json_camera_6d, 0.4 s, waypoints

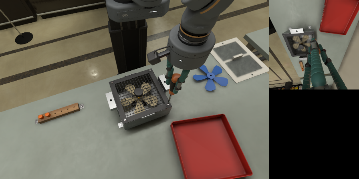R 134 -18 506, 4 50 86, 86 42 -28, 31. Base. Camera 687, -4 -50 -86
{"arm": {"position": [0.134, -0.018, 0.506], "rotation": [0.508, -0.754, 0.417, 0.860, 0.423, -0.284], "gripper": 0.031}, "base": [0.000, 0.000, 0.000]}

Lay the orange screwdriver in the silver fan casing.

{"arm": {"position": [0.133, -0.037, 0.490], "rotation": [0.534, -0.741, 0.407, 0.845, 0.445, -0.297], "gripper": 0.022}, "base": [0.000, 0.000, 0.000]}
